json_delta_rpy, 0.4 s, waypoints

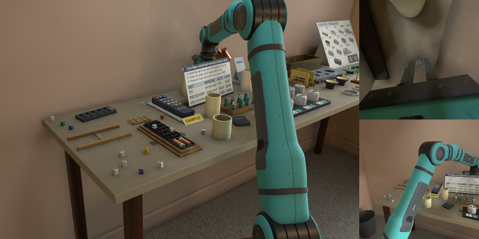R 916 -133 29, 6 5 -100, 78 62 8, 25. Camera -440 479 470, 86 -31 -39, -33 -94 3

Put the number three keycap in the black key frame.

{"arm": {"position": {"x": 0.0, "y": 0.4, "z": -8.0}, "rotation": {"roll": 0.1, "pitch": 0.1, "yaw": 0.7}}}
